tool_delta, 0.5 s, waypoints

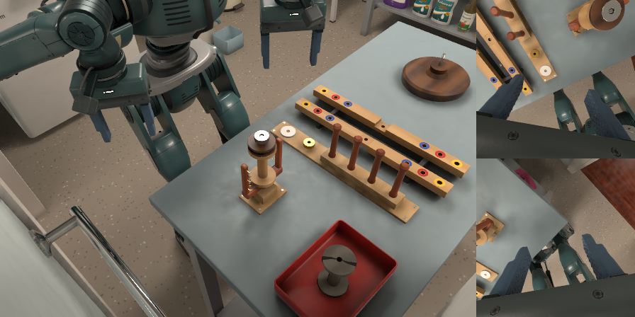R -220 468 484, 1 100 0, -99 1 -14, 68. L 74 447 642, 0 100 -1, -100 0 -4, 80. Base. Camera 736, -4 75 66, 100 6 0

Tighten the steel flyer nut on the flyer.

done
